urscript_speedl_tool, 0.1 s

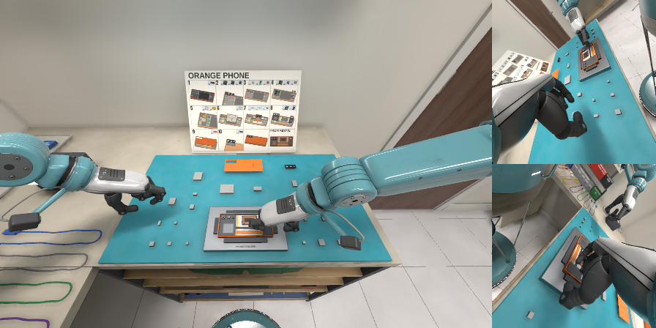R 70 425 180, 2 100 6, -100 2 5, 28, tips 16 17 107, 16 76 108, 6 43 74. L -246 371 214, 0 100 0, -90 0 -43, 14, tips 17 -27 106, 18 -67 108, 6 -43 74. Base. Head 0 46. Camera 466, 0 72 70, 100 0 0

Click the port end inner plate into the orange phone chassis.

speedl(in_tool([-0.016, 0.017, -0.001, 0.03, 0.05, 0.35]), a=5) # right
rq_move(197) # right
set_thumb([0.002, 0.017, 0.003]) # right
set_index([0.002, -0.025, 0.005]) # right
set_middle([0.000, 0.000, 0.000]) # right
speedl(in_tool([0.000, 0.000, 0.000, 0.00, 0.00, 0.00]), a=5) # left
rq_move(219) # left
set_thumb([0.000, 0.000, 0.000]) # left
set_index([0.000, 0.000, 0.000]) # left
set_middle([0.000, 0.000, 0.000]) # left
set_base([0.000, 0.000, 0.00])
set_head([0.00, 0.00])
